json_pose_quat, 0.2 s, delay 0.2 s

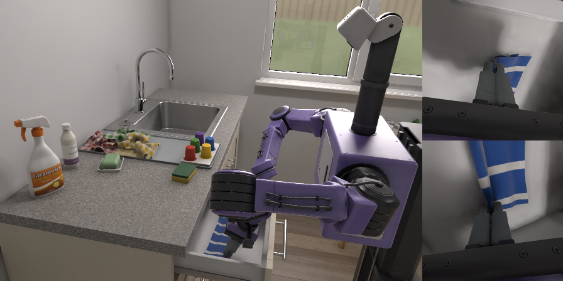R 373 -145 792, 36 -1 -93, 93 -2 36, 6. L 376 62 792, 36 0 -93, 93 -2 36, 4. Base. Camera 286 902 1555, 17 -90 -41, -98 -21 4
{"right": {"position": [0.373, -0.145, 0.792], "rotation": [0.132, 0.701, 0.689, 0.128], "gripper": 0.006}, "left": {"position": [0.376, 0.062, 0.792], "rotation": [0.131, 0.701, 0.689, 0.131], "gripper": 0.004}, "base": [0.000, 0.000, 0.000]}

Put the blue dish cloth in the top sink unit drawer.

{"right": {"position": [0.359, -0.145, 0.779], "rotation": [0.071, 0.710, 0.697, 0.067]}, "left": {"position": [0.362, 0.063, 0.779], "rotation": [0.070, 0.710, 0.697, 0.072], "gripper": 0.000}}
